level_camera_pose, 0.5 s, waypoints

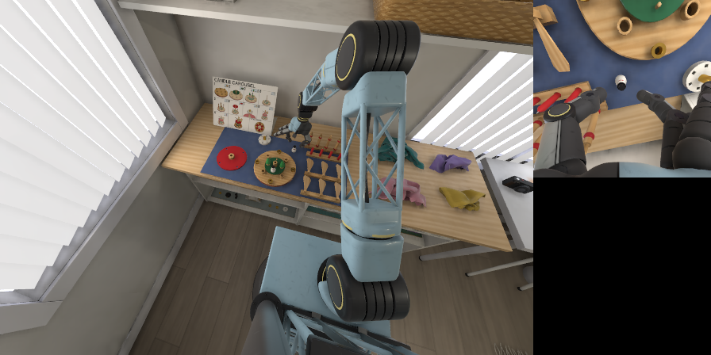R 173 797 715, -5 100 3, -86 -6 50, 51, tips 0 -39 176, 30 125 157, 0 36 178, -30 123 159. Base. Camera 899, 0 86 51, 100 0 0
R543699429495600503414494550051t500500500i500500500m500500500r500500500 B500500500

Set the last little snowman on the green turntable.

R543701429495600503414494550052r500502498
